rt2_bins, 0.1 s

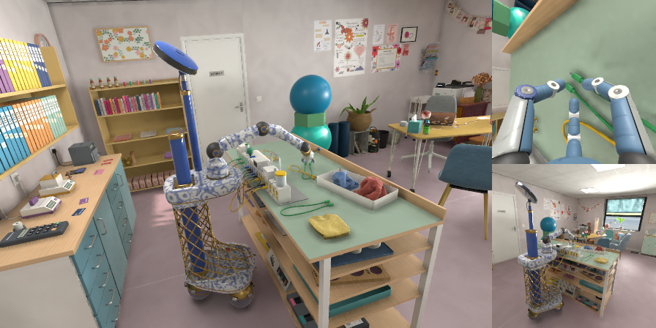R 778 121 923, 45 62 -64, -37 -52 -77, 32, tips 0 -24 146, 20 12 147, -21 12 147. Base. Camera -85 -1622 1660, 19 91 -36, 97 -24 -8

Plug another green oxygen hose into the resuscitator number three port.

0 128 128 127 128 128 128 198 128 128 128 128 128 128 128 128 128 128 128 128
